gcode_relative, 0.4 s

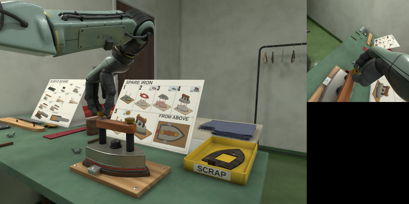R 618 -56 1016, 0 0 -100, 13 99 0, 17, tips 20 37 148, 31 75 150, 8 71 150, -13 51 68. Base. Camera 165 -450 1108, 89 44 -12, 44 -90 0

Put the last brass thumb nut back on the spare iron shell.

G91 G1 X2.1 Y0.4 Z-4.3 A0.0 B0.0 C0.0 S2.5
M100 (thumb) -2.6 -0.8 1.5
